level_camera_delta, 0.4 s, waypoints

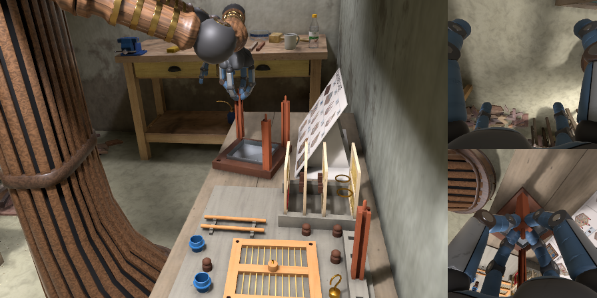R 23 456 1387, 0 100 1, 89 0 -45, 15, tips 0 -17 177, 18 0 177, 0 18 177, -17 1 178. L -72 568 2072, 0 100 0, 62 0 -79, 195, tips 0 110 179, 110 0 179, 0 -110 179, -110 0 179. Camera 673, -3 44 90, 100 7 0

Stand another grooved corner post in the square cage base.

R500520498499499500485t500528480i459500467m500459467r541499466 L500500500500501501500
